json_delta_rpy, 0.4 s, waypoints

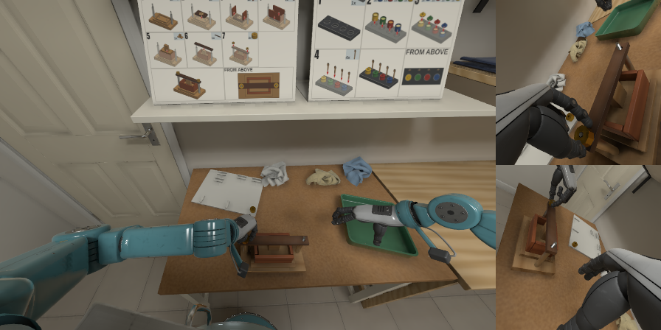R 412 -266 192, 0 0 -100, 42 91 0, 96, tips 15 -12 123, 21 106 124, 4 106 125. L 347 63 146, 0 0 -100, -92 40 0, 4, tips 0 -32 125, 28 -57 125, 7 -44 70. Base. Head 11 43. Camera 125 15 686, 72 13 -68, 18 -98 0

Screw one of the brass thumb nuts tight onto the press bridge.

{"right": {"position": {"x": 0.4, "y": 0.0, "z": -0.2}}, "left": {"position": {"x": 1.3, "y": 0.0, "z": -0.8}, "rotation": {"roll": -0.1, "pitch": 0.0, "yaw": -0.1}, "grip": 0.15, "thumb": {"thumb_x": 6.4, "thumb_y": 7.3, "thumb_z": 0.0}, "index": {"index_x": -6.0, "index_y": -10.0, "index_z": 0.0}, "middle": {"middle_x": 0.0, "middle_y": 0.0, "middle_z": -0.3}}}
